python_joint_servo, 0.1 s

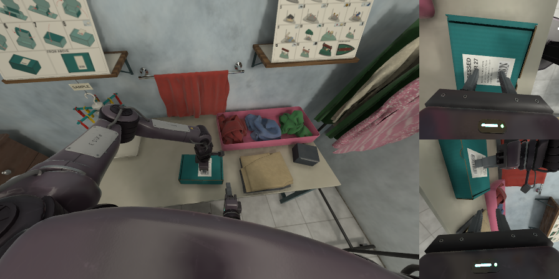R joints 2 29 -94 98 77 -19 -69, 326 -41 161, 91 14 -38, 38 6 92, 30. L joints 71 21 -115 79 -55 -14 68, 446 98 92, 3 1 -100, -99 -16 -3, 47. Torso joints 877. Base. Head 10 55. Camera 126 12 837, 56 10 -82, 17 -99 0
right.servo_j([0.034, 0.498, -1.644, 1.719, 1.349, -0.331, -1.202])
right.gripper.move(0.030)
left.servo_j([1.238, 0.361, -2.001, 1.380, -0.965, -0.237, 1.186])
left.gripper.move(0.047)
torso.move(0.877)
base.move(0.000, 0.000, 0.000)
head.move(0.173, 0.961)

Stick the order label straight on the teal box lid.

right.servo_j([0.031, 0.503, -1.639, 1.720, 1.345, -0.328, -1.199])
left.servo_j([1.222, 0.353, -2.005, 1.367, -0.953, -0.243, 1.182])
head.move(0.172, 0.961)
